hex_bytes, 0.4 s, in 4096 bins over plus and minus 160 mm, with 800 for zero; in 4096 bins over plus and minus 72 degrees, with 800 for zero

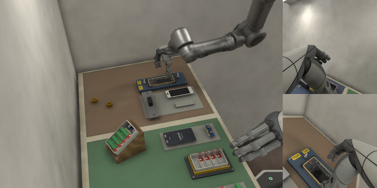R 13 855 1383, -11 99 1, -44 -6 90, 64, tips 12 11 134, 26 90 136, 7 91 135, -11 45 67. L 185 603 619, -80 59 13, 43 40 81, 104, tips 9 10 133, 25 -112 135, 7 -113 135, -11 -113 131. Base. Camera 944, -6 58 81, 99 10 0

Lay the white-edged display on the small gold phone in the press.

7C26C17537A182F4686268008008008008008008008008008007EF8138018027FB800800800000800800800800800800800800800800800800800800800
